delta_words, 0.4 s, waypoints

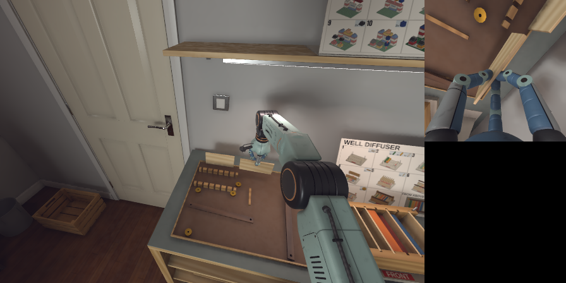R 220 584 611, 3 99 11, 22 -11 97, 3, tips 0 -13 147, 7 5 145, -5 4 146. Base. Camera 1573, 0 60 80, 100 0 0

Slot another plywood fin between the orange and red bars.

R right 19 up 78 near 25 cw 4 close 2t500509496i492495496m508494494 B500500500
